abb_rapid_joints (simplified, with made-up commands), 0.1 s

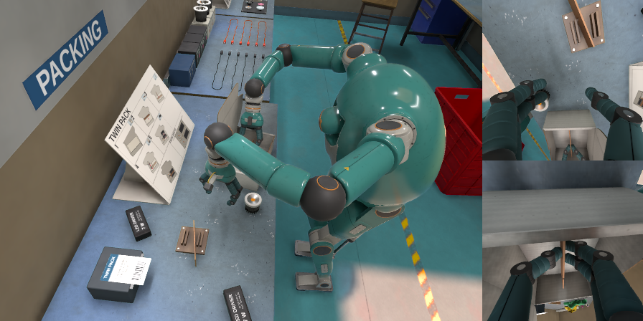R joints 77 52 -63 111 83 -66 -98, 430 -27 41, -2 44 -90, -98 16 10, 0, tips 0 -8 145, 12 8 146, -12 7 146. L joints 94 78 -72 98 -81 88 21, 497 306 142, -4 -2 -100, 94 -34 -3, 59, tips 0 44 146, 12 -32 147, -12 -32 147. Torso joints 442. Base. Camera 418 916 901, 3 -71 -70, -99 -10 5
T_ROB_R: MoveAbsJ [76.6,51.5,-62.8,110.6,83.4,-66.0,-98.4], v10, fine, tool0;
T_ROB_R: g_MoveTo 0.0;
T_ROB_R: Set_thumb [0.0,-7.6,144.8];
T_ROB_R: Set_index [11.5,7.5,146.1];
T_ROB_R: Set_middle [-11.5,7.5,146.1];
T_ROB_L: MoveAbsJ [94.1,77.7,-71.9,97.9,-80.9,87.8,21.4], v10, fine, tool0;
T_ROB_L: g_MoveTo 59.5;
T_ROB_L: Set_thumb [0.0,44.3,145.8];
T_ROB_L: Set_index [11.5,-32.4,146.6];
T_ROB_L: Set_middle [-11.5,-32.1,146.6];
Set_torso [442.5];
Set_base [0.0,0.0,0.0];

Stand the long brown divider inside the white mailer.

T_ROB_R: MoveAbsJ [76.2,51.3,-63.1,110.3,83.0,-65.8,-98.6], v40, fine, tool0;
T_ROB_R: Set_thumb [0.0,4.1,139.0];
T_ROB_R: Set_index [11.5,-0.8,142.4];
T_ROB_R: Set_middle [-11.5,-0.8,142.3];
T_ROB_L: MoveAbsJ [94.0,77.0,-72.2,93.8,-80.6,88.3,22.4], v200, fine, tool0;
T_ROB_L: g_MoveTo 41.8;
T_ROB_L: Set_thumb [0.0,34.3,145.8];
T_ROB_L: Set_index [11.5,-24.0,146.6];
T_ROB_L: Set_middle [-11.5,-23.8,146.5];
Set_base [0.1,-0.1,0.0];
